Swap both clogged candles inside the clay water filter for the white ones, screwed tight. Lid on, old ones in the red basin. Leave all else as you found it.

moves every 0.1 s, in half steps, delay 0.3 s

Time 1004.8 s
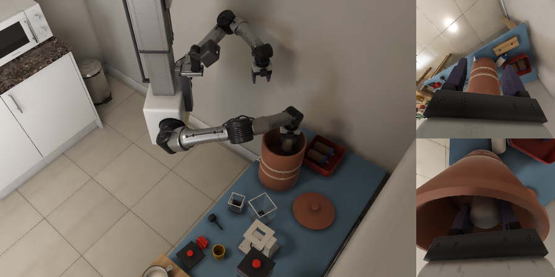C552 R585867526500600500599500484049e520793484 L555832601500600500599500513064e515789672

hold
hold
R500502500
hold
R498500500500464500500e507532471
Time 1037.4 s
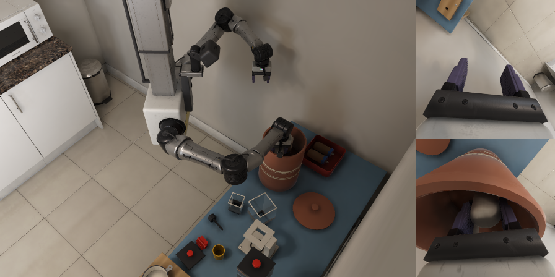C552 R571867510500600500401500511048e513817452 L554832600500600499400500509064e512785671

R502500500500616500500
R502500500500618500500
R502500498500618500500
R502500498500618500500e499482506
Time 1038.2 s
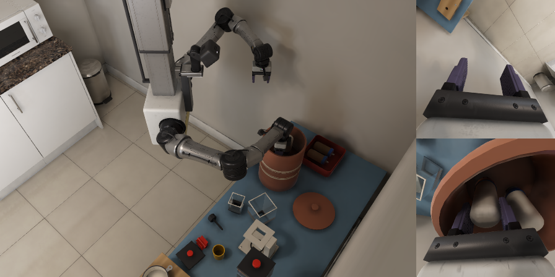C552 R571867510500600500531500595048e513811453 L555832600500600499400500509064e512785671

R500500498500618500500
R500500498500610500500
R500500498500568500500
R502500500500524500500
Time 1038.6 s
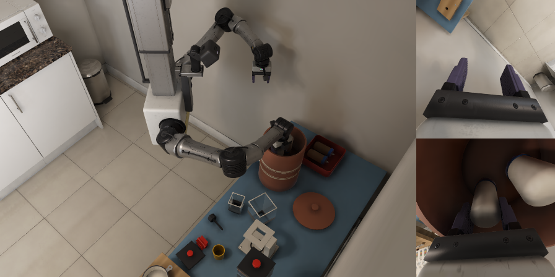C552 R571867510500600500593500536048e512808455 L555832600500600499400500509064e512785671

hold
hold
R500502498500498500510
hold
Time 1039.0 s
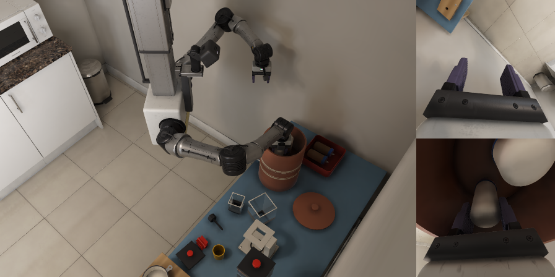C552 R571867510500600500600500495048e512806455 L554832600500600499400500509064e512785671

hold
hold
hold
hold
R500498502500492500500
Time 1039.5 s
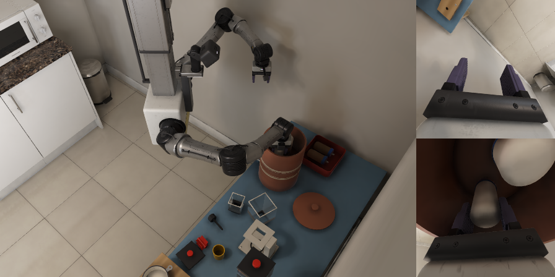C552 R571867510500600500600500495048e512806455 L555832600500600499400500509064e512785671

R500498502500450500500
R500500500500406500500
R500502500500388500500e501514494
R500500500500384500500
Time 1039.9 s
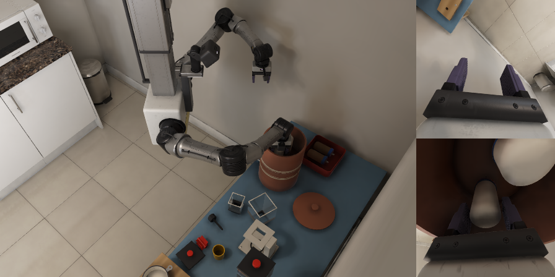C552 R571867510500600500600500498058e512806455 L555832600500600499400500509064e512785671

R500498500500382500500
R500500500500382500500
R500500500500384500500e502510498
R500500500500384500500
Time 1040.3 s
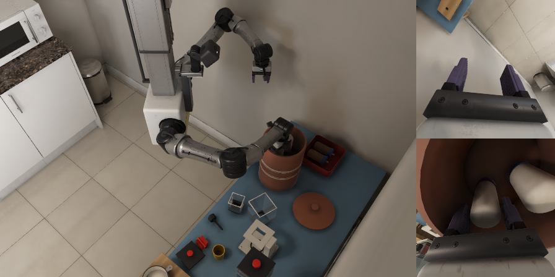C552 R571867510500600500573500569058e512809454 L555832600500600499400500509064e512785671

R500498500500384500500
R500500500500384500500
R500502500500382500500e502512498
R500500500500382500500
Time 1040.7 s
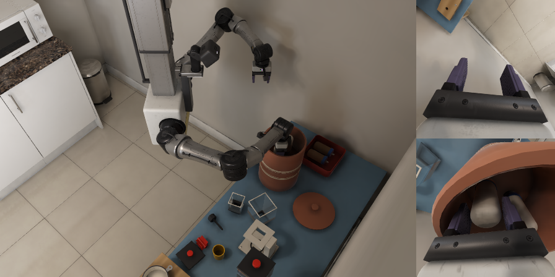C552 R571867510500600500492500600058e513812453 L555832600500600499400500509064e512785671

R500500500500384500500
R500500500500384500500
R500500500500382502500e502508500
R500500500500382500500
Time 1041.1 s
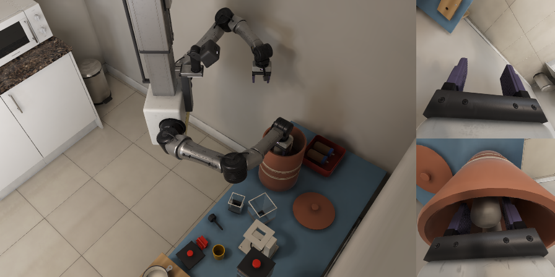C552 R571867510500600500418500557058e513815452 L555832600500600499400500509064e512785671

R502500500500384500500
R500502500500384500500
R500500500500382500500e502506500
R500500500500382500500
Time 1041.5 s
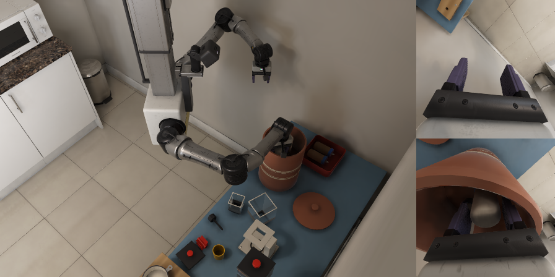C552 R571867510500600500404500472058e513818452 L555832600500600499400500509064e512785671

R500500500500384500500
R500502500500392500460
R500500500500432500460
R500500500500476500460
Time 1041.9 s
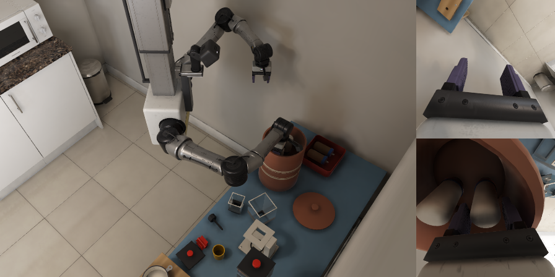C552 R571867510500600500462500408058e514820452 L555832600500600499400500509064e512784671

R500500500500496500460
R500500500498500500460
R500500500498502500490
R500500500500510500490
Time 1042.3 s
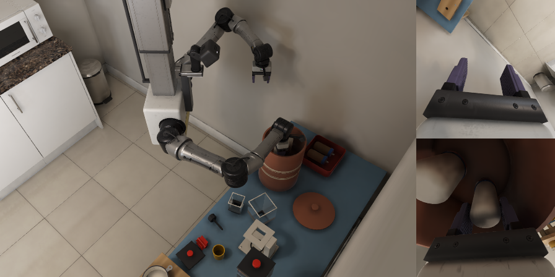C552 R571867510500600500513500401049e514822451 L555832600500600499400500509064e512785671

R500500500500550500490e498490500
R500500500500592500500
R500500500500612500500
R500500500500618500500e498486502
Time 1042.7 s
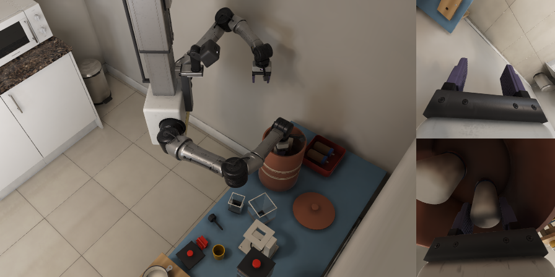C552 R571867510500600500510500401049e514822451 L555832600500600499400500509064e512784671

R500500500500618500500
R500500500500616500500
R500500500500616500500
R500500500500618500500e498486502
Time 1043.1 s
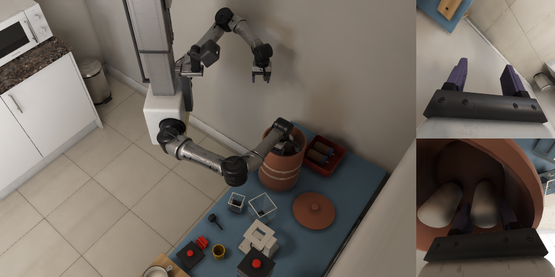C552 R571867510500600500437500422049e513819452 L555832600500600499400500509064e512785671

R500500500500618500500
R500500500500616500500
R500500500500616500500
R502500500500618500500e498484504
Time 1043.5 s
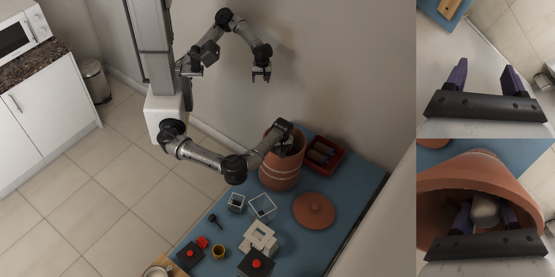C552 R571867510500600500400500500049e513817452 L555832600500600499400500509064e512785671

R502500500500618500500
R502500500500618500500
R502500500500618500500
R502500500500616500500e498484504
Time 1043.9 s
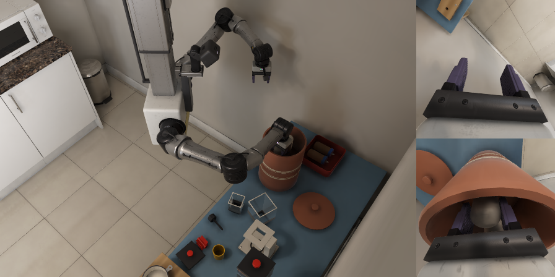C552 R571867510500600500437500577049e513815453 L555832600500600499400500509064e512785671

R502500500500616500500
R502500500500618500500
R502500500500618500500
R502500500500616500500e497480506
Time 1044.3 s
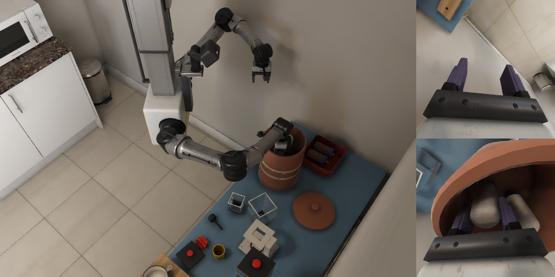C552 R571867510500600500520500598049e513812453 L554832600500600499400500509064e512785671

R502500500500616500500
R502500498500610500500
R502500498500568500500
R502500498500524500500
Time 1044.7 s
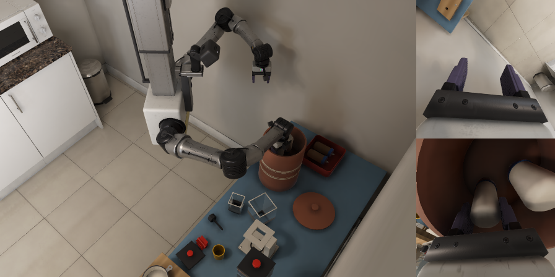C552 R571867510500600500589500546049e512808454 L555832600500600499400500509064e512785671

hold
hold
R500500498500500500510
hold
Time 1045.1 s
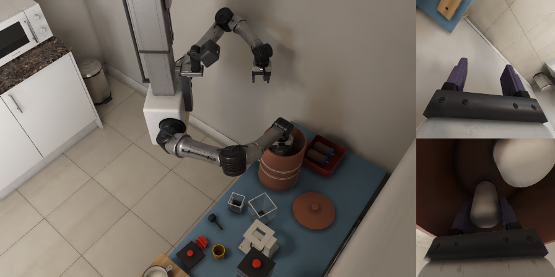C552 R571867510500600500600500495049e512806455 L555832600500600499400500509064e512785671

hold
R500500500
R500500502500490500500
R500500502500450500500
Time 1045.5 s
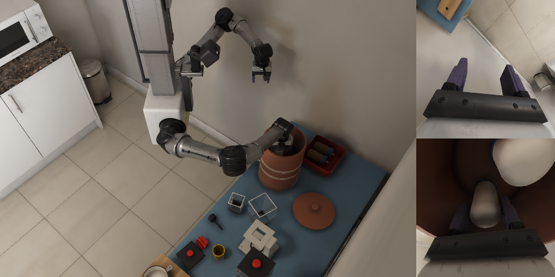C552 R571867510500600500600500495058e512806455 L555832600500600499400500509064e512785671

R500500500500406500500
R500500498500386500500e502512496
R500500500500384500500
R500500500500384500500
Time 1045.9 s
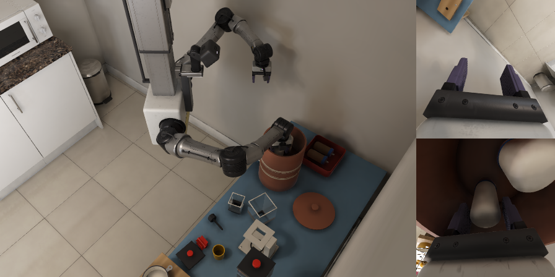C552 R571867510500600500598500521059e512807455 L555832600500600499400500509064e512785671

R500500500500382500500
R500500500500382500500
R500502500500384500500e502510498
R500500500500384500500
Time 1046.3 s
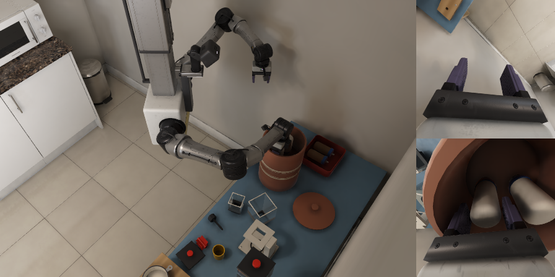C552 R571867510500600500546500589059e512811454 L555832600500600499400500509064e512785671

R500498500500382500500
R500500500500382500500
R500500500500384500500e502512498
R500502500500384500500
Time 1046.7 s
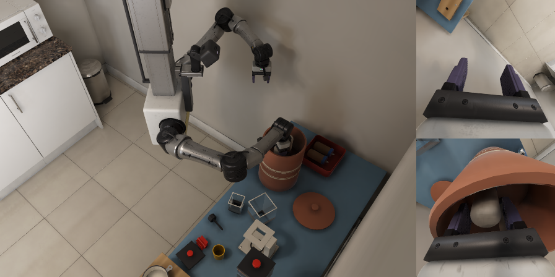C552 R571867510500600500460500592059e513813453 L555832600500600499400500509064e512785671

R500500500500384500500
R500500500500384500500e502508500
R500500500500382502500
R500500500500382502500
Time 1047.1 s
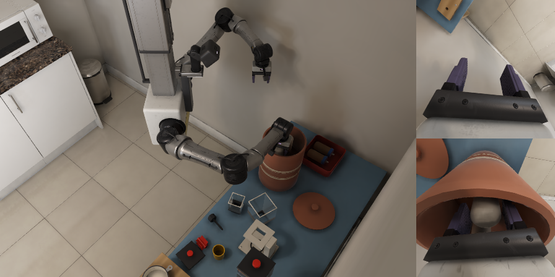C552 R571867510500600500404500527059e513817452 L555832600500600499400500509064e512785671

R500500500500384500500e502508500
R500500500500384500500
R500500500500382500500
R500500500500382500500
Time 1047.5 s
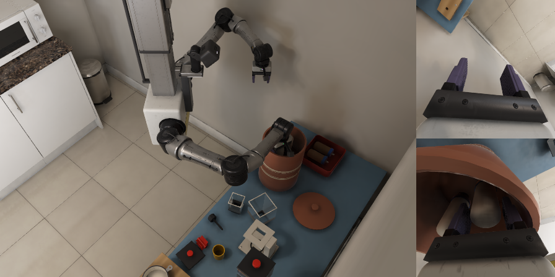C552 R571867510500600500418500442059e514819452 L555832600500600499400500509064e512785671

R500500500500392500460e500506498
R500500500500432500460
R500500500500476500460
hold
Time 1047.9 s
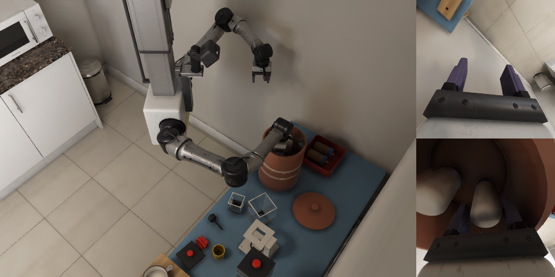C552 R571867510500600500493500400059e514821451 L555832600500600499400500509064e512785671

R500500500500500500460
R500500500500500500460
R500500500500508500490
R500500500500550500490
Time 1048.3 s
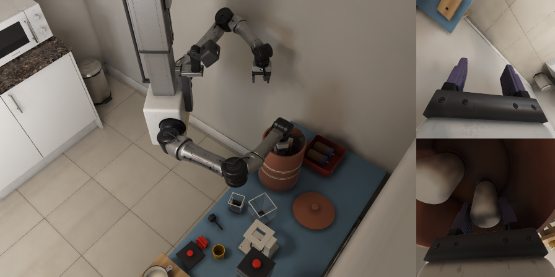C552 R571867510500600500513500401048e514822451 L555832600500600499400500509064e512785671

R500500500500594500490e500492502
R500500500500614500500
R500500500500616500500
R500500500500616500500e498486502
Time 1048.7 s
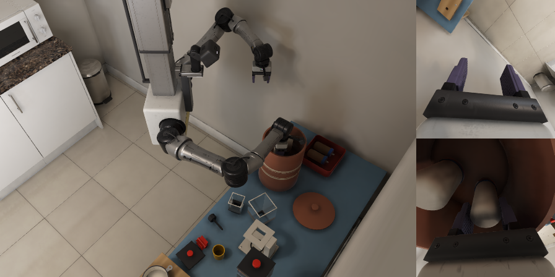C552 R571867510500600500487500401048e514822451 L555832600500600499400500509064e512785671

R500500500500616500500
R500500500500618500500
R500500500500618500500
R500500500500618500500e498486502
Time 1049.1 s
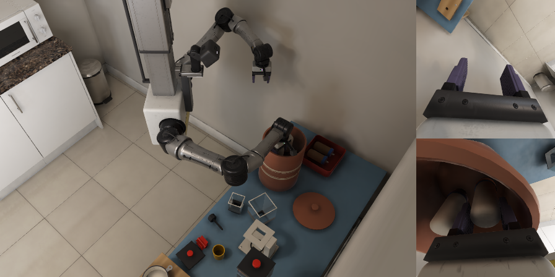C552 R571867510500600500415500447048e513819452 L555832600500600499400500509064e512785671

R500500500500618500500
R500500500500616500500
R500500500500616500500e498488502
R502500500500618500500
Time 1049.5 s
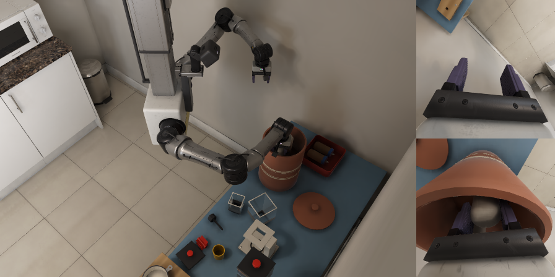C552 R571867510500600500405500533048e513817452 L555832600500600499400500509064e512785671

R502500500500618500500
R500500500500616500500e498484504
R500500500500618500500
R502500500500618500500
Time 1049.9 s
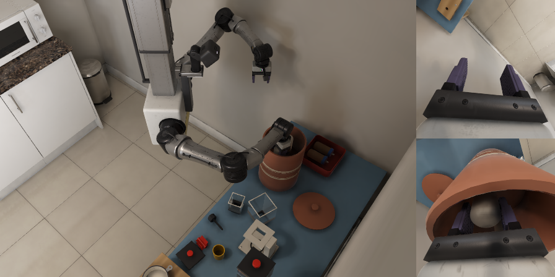C552 R571867510500600500466500594048e513814453 L554832600500600499400500509064e512785671

R502500500500616500500
R502500500500616500500e499480508
R500500500500618500500
R500500500500618500500
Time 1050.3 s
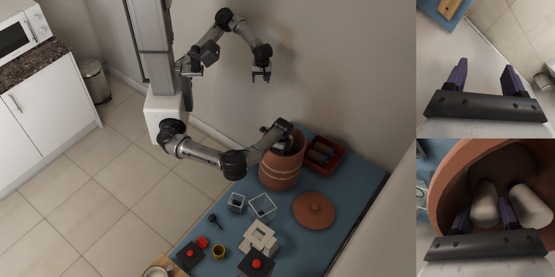C552 R571867510500600500551500586048e513812453 L554832600500600499400500509064e512785671

R500500500500608500500
R500500500500568500500
hold
hold
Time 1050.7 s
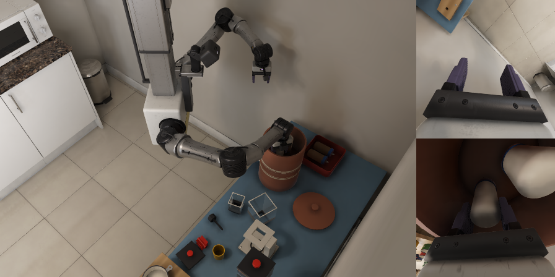C552 R571867510500600500599500515048e512808455 L555832600500600499400500509064e512785671

hold
R500500500500500500510
hold
hold
hold
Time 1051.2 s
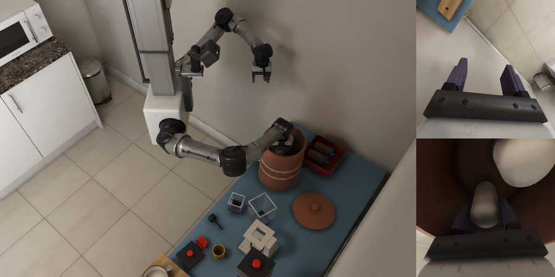C552 R571867510500600500600500495048e512807455 L555832600500600499400500509064e512785671

hold
hold
R500500500500474500500
R500500500500426500500
R500500500500394500500e502510496
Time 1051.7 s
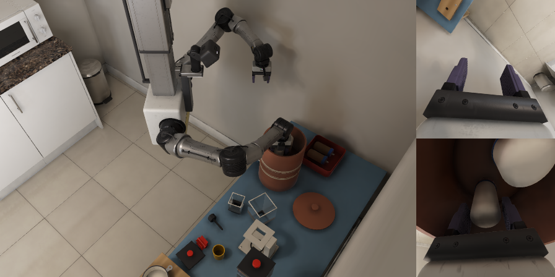C552 R571867510500600500600500495058e512807455 L555832600500600499400500509064e512785671

R500500498500384500500
R502500500500384500500
R500500500500384500500
R500500500500382500500
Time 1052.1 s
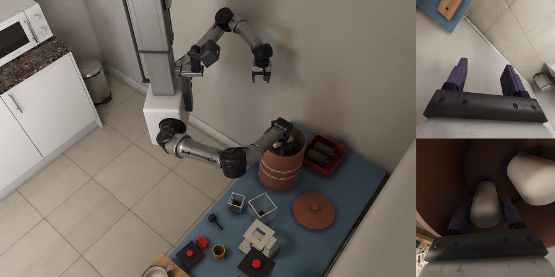C552 R571867510500600500586500551058e512808454 L555832600500600499400500509064e512785671

R500502500500382500500e502512498
R500500500500384500500
R500498500500384500500
R500500500500382500500
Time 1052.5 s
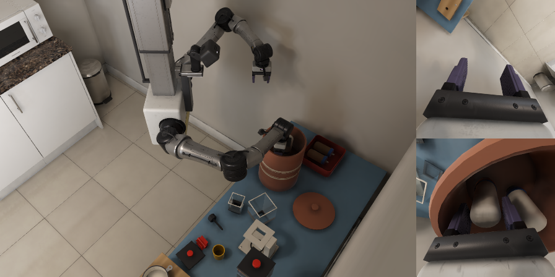C552 R571867510500600500514500599058e513813453 L555832600500600499400500509064e512784671

R500500500500382500500e500510496
R500502500500384500500
R500500500500384500500
R500500500500382500500e500506498
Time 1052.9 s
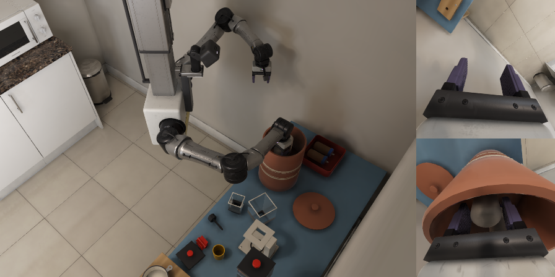C552 R571867510500600500432500573058e513816453 L555832600500600499400500509064e512785671

R500500500500382500500
R500500500500384500500
R500500500500384500500
R500500500500382500500
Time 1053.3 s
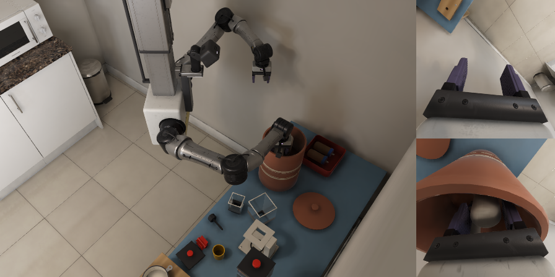C552 R571867510500600500400500494058e513817452 L555832600500600499400500509064e512785671

R500500500500382500500e502508500
R500500500500384502500
R500500500500384500500
R500500500500410500460
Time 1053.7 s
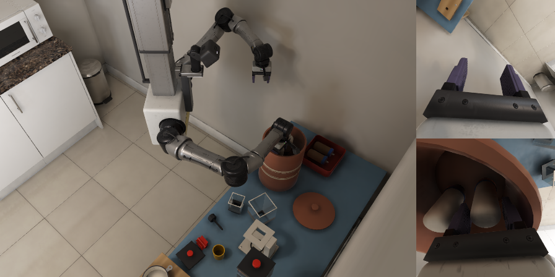C552 R571867510500600500442500418058e514820451 L555832600500600499400500509064e512785671

R500500500500456500460
R500500500500488500460e500492502
hold
R500500500500502500460
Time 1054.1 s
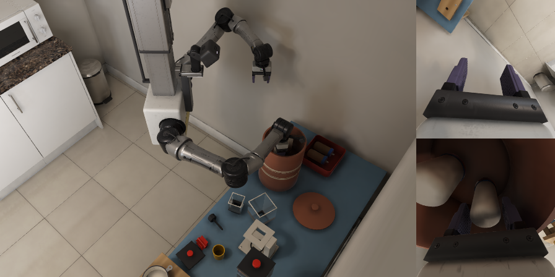C552 R571867510500600500511500401058e514822451 L555832600500600499400500509064e512785671

R500500500500502500490
R500500500500526500490
R500500500500570500490
R500500500500600500500
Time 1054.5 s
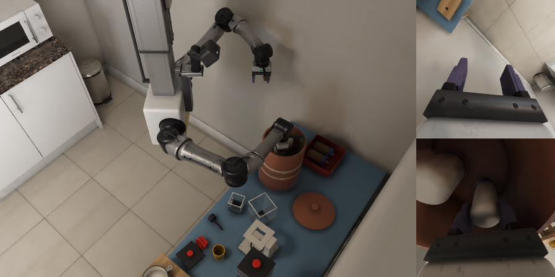C552 R571867510500600500513500401049e514821451 L555832600500600499400500509064e512785671

R500500500500610500500
R500500500500612500500e498486502
R500500500500612500500
R500500500500612500500
